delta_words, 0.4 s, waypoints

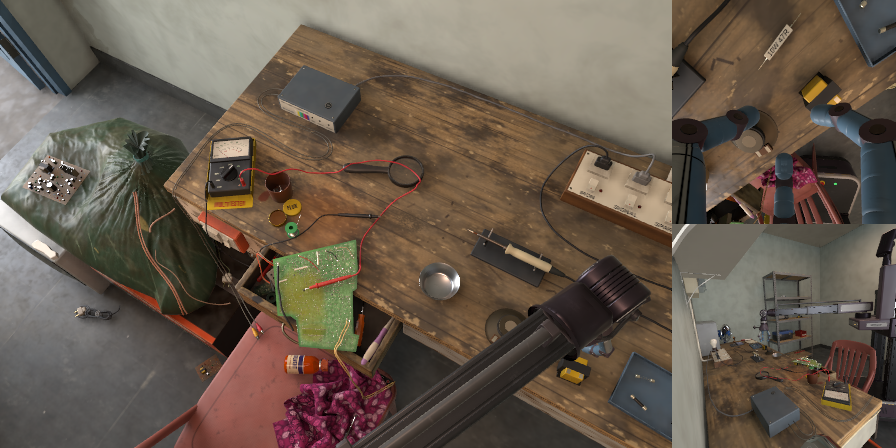R 316 950 261, 6 100 4, -24 6 -97, 54, tips 0 -34 147, 31 18 147, -31 18 147. Camera 1059, -9 88 46, 100 10 0

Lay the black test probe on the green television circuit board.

R left 90 away 100 tipnear 2 ccw 35 close 24t500510499i489494499m510494499
